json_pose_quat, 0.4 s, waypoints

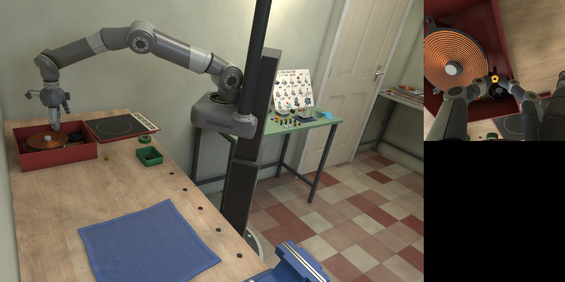R 726 274 966, -1 0 -100, 50 -87 -1, 11, tips 0 -17 175, 30 127 155, 0 17 177, -30 126 155. Base. Camera -201 1317 1615, 19 -87 -46, -96 -27 12
{"arm": {"position": [0.726, 0.274, 0.966], "rotation": [0.002, -0.966, -0.259, 0.005], "gripper": 0.011, "thumb": [0.000, -0.017, 0.175], "index": [0.030, 0.127, 0.155], "middle": [0.000, 0.017, 0.177], "ring": [-0.030, 0.126, 0.155]}, "base": [0.000, 0.000, 0.000]}

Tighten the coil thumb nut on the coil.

{"arm": {"position": [0.730, 0.275, 0.963], "rotation": [-0.001, -0.983, 0.182, 0.002], "gripper": 0.000, "thumb": [0.000, -0.012, 0.174], "middle": [0.000, 0.010, 0.175]}}
